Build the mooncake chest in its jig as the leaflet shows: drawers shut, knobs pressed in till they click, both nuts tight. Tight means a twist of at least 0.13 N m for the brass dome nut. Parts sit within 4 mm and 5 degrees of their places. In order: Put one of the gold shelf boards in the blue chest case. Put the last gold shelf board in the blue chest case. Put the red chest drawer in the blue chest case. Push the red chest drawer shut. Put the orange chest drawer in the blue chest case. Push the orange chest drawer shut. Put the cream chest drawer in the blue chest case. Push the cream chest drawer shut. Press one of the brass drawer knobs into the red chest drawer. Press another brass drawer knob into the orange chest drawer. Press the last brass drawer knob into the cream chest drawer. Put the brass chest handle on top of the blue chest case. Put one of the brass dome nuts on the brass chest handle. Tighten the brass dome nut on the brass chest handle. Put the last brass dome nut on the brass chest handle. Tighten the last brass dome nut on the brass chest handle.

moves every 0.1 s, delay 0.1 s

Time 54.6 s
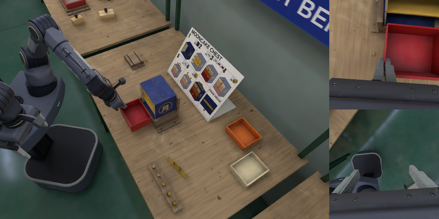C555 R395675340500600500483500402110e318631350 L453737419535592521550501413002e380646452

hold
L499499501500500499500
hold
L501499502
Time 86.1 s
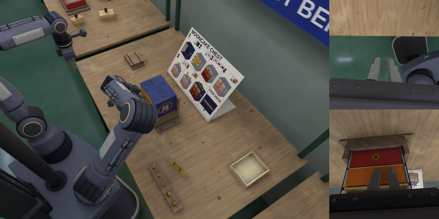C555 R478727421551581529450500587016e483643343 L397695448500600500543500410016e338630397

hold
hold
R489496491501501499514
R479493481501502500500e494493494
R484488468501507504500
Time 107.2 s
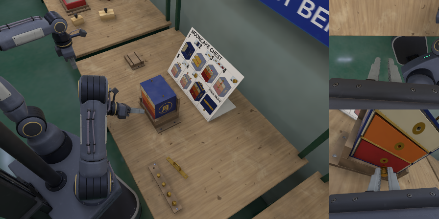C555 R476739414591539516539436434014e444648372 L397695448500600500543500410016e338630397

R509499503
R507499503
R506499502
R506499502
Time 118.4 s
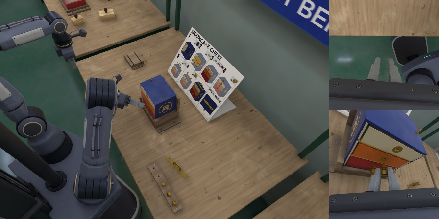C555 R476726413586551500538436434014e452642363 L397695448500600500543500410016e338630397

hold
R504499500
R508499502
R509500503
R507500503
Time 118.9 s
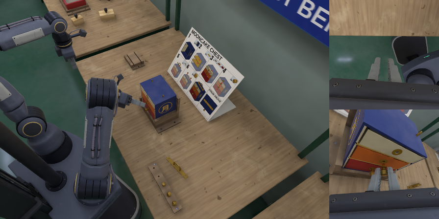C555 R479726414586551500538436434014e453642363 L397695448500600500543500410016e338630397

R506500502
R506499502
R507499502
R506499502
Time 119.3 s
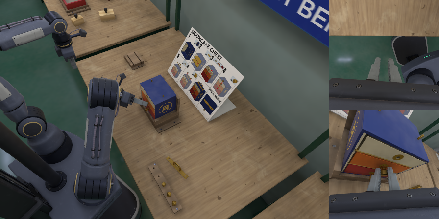C555 R481726416586552499538436434014e454643364 L396695448500600500543500410016e338630397

R503500501
R501500500
R499500498
R498499497
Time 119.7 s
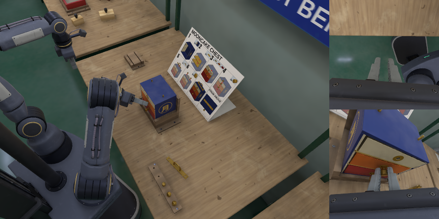C555 R481726416586551499538436434014e454643364 L397695448500600500543500410016e338630397

R497499497
hold
hold
hold
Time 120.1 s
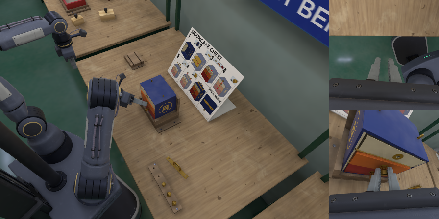C555 R480726415586551500538436434014e454642364 L397695448500600500543500410016e338630397

R502499500
R503499500
R504499500
R503499500500500500515
R503499500
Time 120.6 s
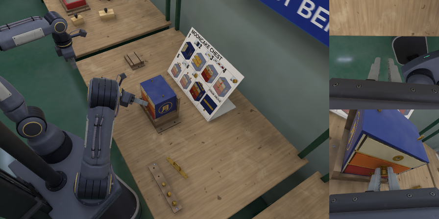C555 R481726416586552500539436434014e454642364 L396695448500600500543500410016e337630396

hold
hold
R501500499
hold
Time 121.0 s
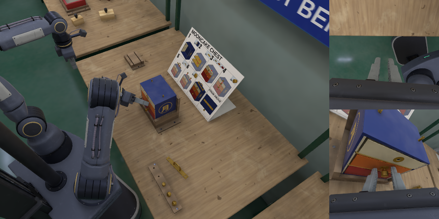C555 R481726416586552500539436434029e454643364 L396695448500600500543500410016e338630397

R500499498
R492499493e500499500
R482499486e497497497
R476495475498499503500
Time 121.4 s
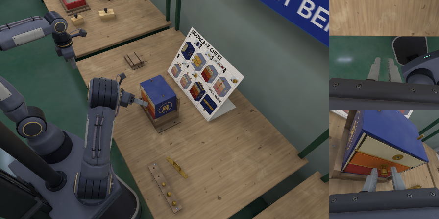C555 R478726414586552500539436434029e454642363 L397695448500600500543500410016e338630397

R479491467494498507500
R489493462490498511500
R501500461488498514500
R509504462487497515500
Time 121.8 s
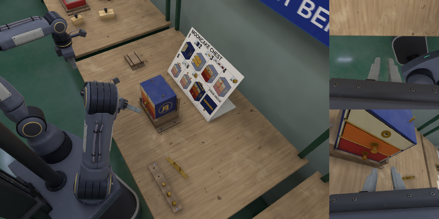C555 R473724400578562496549434443029e457636352 L396695448500600500543500410016e338630397

R512505463487497515500
R514506465487497515500
R515507465487497515500
R515507465487497515500
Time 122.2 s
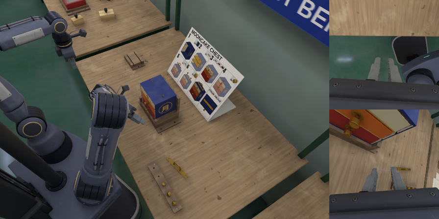C555 R478727386563576486566438457029e465633338 L397695448500600500543500410016e338630397

R514507466487497515500
R515506466487497515500
R515506465487497515500
R515506465487497515500
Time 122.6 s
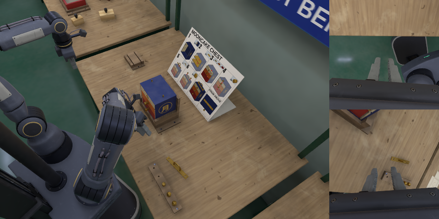C555 R484730372547585474580447471029e470632326 L397695448500600500543500410016e338630397

R514506465487496515500
R515505465487496515500
R515505466487497515500
R515505466487497515500
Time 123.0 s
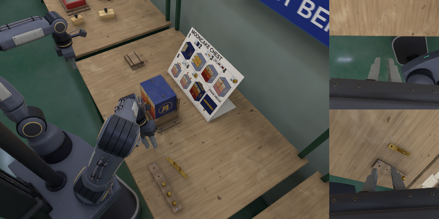C555 R490732358529587461591462484029e473632320 L397695448500600500543500410016e338630397

R514505465487497515500
R514505464487496515500
R515506465487496514500
R515509464487497514500
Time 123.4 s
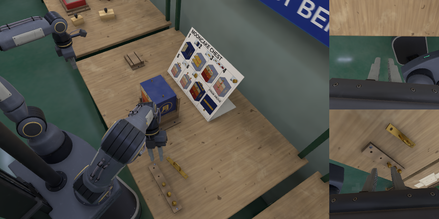C555 R496735343513583446598481494029e477634318 L397695448500600500543500410016e338630397

R514513463487497514500
R512519464489497512500
R509522470492497509500
R505515482
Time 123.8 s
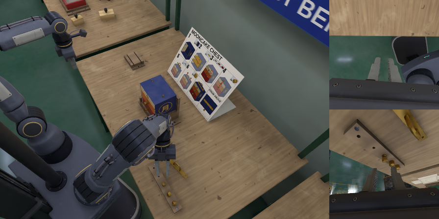C555 R501742329501575434600498500029e483638321 L397695448500600500543500410016e338630397

R501506493498500501500
R499500499
R499500500500500500500
hold
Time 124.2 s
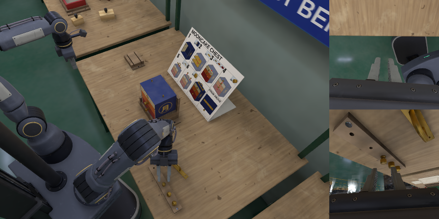C555 R502744328500574433600500500029e485639321 L397695448500600500543500410016e338630397

R500501499
R500509496
R499517493
R499520492e513509505
R499516494
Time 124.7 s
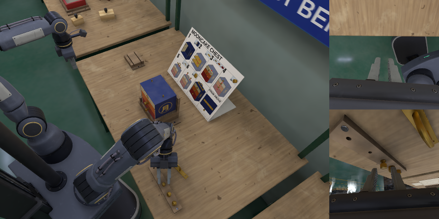C555 R502750326500574433600500500029e488641323 L397695448500600500543500410016e338630397

R500509496
R499503498
hold
R499499499500499500471
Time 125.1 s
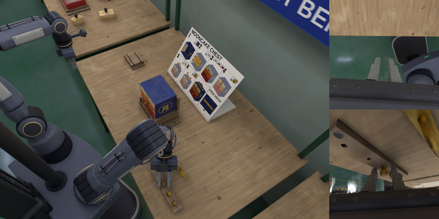C555 R501752325500574433600500500029e490642324 L397695448500600500543500410016e338630397

hold
hold
R500500500
hold
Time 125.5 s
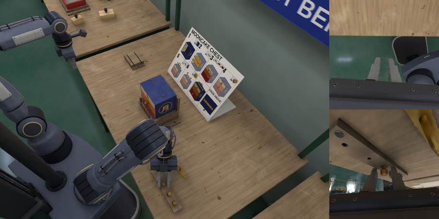C555 R502752325501574433600500501015e489642324 L397695448500600500543500410016e338630397

hold
R499498499
R499489499
R499478501501501499500
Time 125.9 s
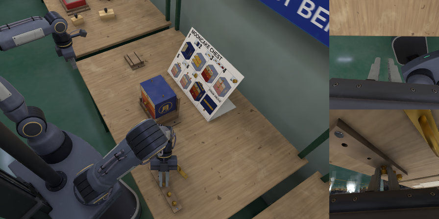C555 R502751325500574433600500501014e489642323 L397695448500600500543500410016e338630397

R496466510503501496500
R492459519506502493500
R488467530509502490500
R486480537511503488500
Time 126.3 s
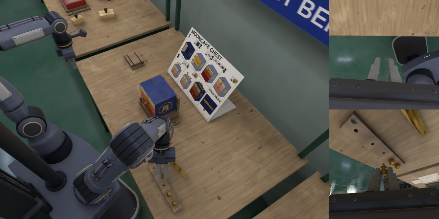C555 R499737332506579439600491498014e478634315 L397695448500600500543500410016e338630397

R485491542512504486500
R484497543513504486500
R484501542513503486500
R485502541513503486500
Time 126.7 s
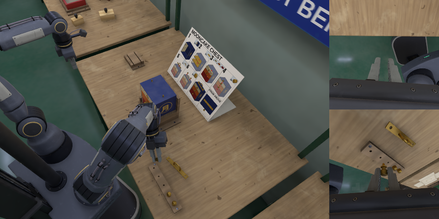C555 R493734350521586453595471490014e475633319 L397695448500600500543500410016e338630397

R485501541513504485500
R486499540513504485500
R485497539513503485500
R486495538513503485500
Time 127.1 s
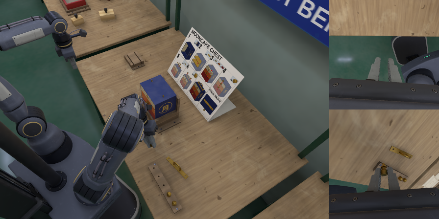C555 R488735367537587466586455479014e474633327 L397695448500600500543500410016e338630397

R486491537514503485500
R487489536514503486500
R487486533513503486500
R487484533513504485500
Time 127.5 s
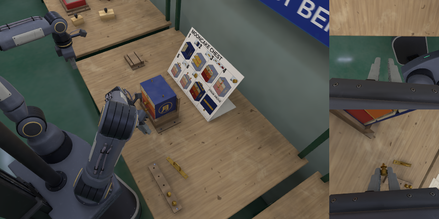C555 R482730382554582480574443465014e469633335 L397695448500600500543500410016e338630397

R487481531513504485500
R487480530513503485500
R488478529513503485500
R489478529512503486500
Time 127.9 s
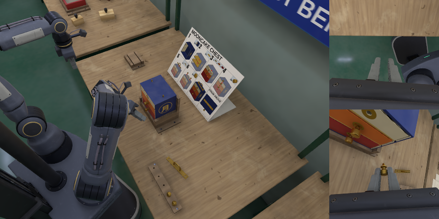C555 R477722395570571491559436451014e462633344 L397695448500600500543500410016e338630397

R490478530513503485500
R493481531513503485500
R499488532512503486500e487510526
R505496530510502489500
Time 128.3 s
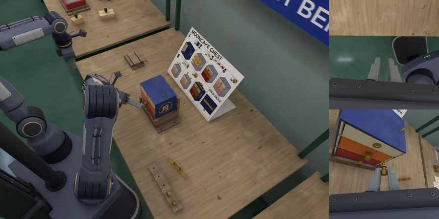C555 R475715408582556498543435437014e455636353 L396695448500600500543500410016e338630397

R506501519506501493500
R503500506
hold
hold
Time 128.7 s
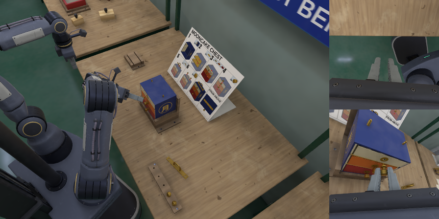C555 R476715414586551500538436434014e454638357 L397695448500600500543500410016e338630397

R504500499
R508500501
R510500502
R508499502
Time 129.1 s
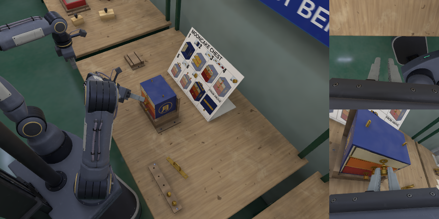C555 R479715414586551500538436434014e455638357 L397695448500600500543500410016e338630397

R506499502
R505499502
R506500502
R505500502
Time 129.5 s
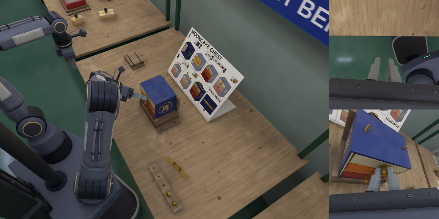C555 R481715415586551500539436434014e455639358 L396695448500600500543500410016e338630397

R503499500
R501499499
R499499498
R497499497
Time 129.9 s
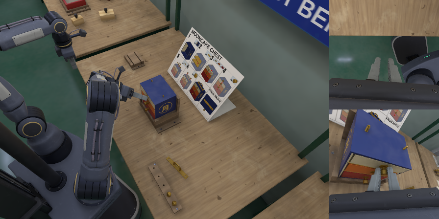C555 R481715415586551500538436434014e455639358 L397695448500600500543500410016e338630397

hold
R498499497
hold
hold
R502499499
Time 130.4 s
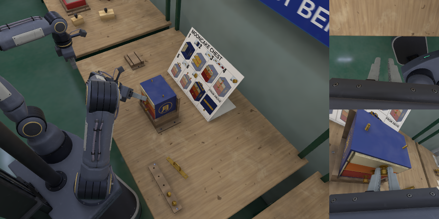C555 R480715415586551500539436434014e455638357 L397695448500600500543500410016e338630397

R503499500
R504499501
R504500501501500499515
hold
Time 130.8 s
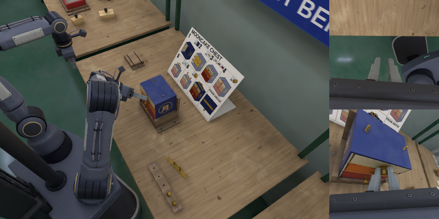C555 R481715416586551500538436434014e455639358 L396695448500600500543500410016e338630397

hold
R503499500500500500500
hold
hold
